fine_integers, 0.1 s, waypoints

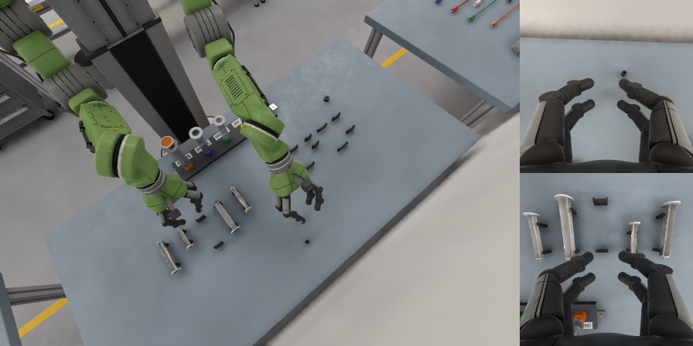R 546 -154 75, 22 0 -98, 0 -100 1, 35, tips 18 -26 146, 18 25 147, -18 26 147, -18 -26 147. L 740 92 66, 65 -1 -76, 0 -100 1, 35, tips 19 25 147, 18 -26 146, -18 -25 146, -18 25 147. Base. Camera 803 -51 675, -33 18 -93, 61 79 -7
54630,-15416,7502,31176,86,3403,3503,1848,-2565,14643,1842,2537,14686,-1842,2591,14711,-1842,-2597,14695,74024,9154,6597,29390,45,10848,3505,1882,2528,14670,1842,-2576,14646,-1842,-2548,14622,-1842,2548,14655,0,0,0

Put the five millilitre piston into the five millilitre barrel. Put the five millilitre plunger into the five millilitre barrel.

55390,-16096,6919,31255,87,3385,3437,1849,-2569,14639,1842,2548,14681,-1842,2599,14706,-1842,-2604,14689,74768,8474,6035,29487,14,10766,3527,1881,2547,14675,1842,-2492,14581,-1842,-2628,14555,-1842,2577,14661,4431,-3834,0
